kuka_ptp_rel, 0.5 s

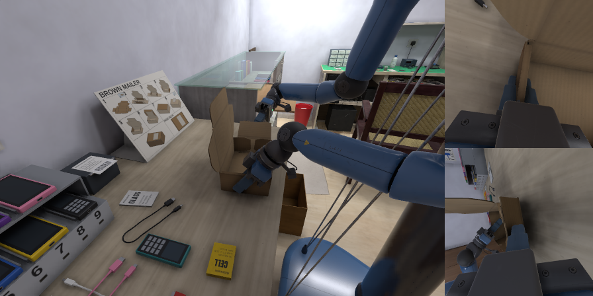R joints 33 5 77 60 -101 -27, 448 -230 896, 25 86 -45, 7 -48 -87, 0. L joints -32 -18 104 -26 -60 50, 412 105 846, 59 8 -81, 16 -99 2, 13. Torso joints 777. Base. Camera 266 567 1266, 34 -79 -51, -93 -37 -3

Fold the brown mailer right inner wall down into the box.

R: PTP_REL {A1 -1.03, A2 0.08, A3 -1.73, A4 2.12, A5 0.18, A6 0.05}
R: GRIP(40.0)
L: PTP_REL {A1 -0.60, A2 0.57, A3 -0.76, A4 -1.14, A5 -0.85, A6 0.39}
L: GRIP(6.2)
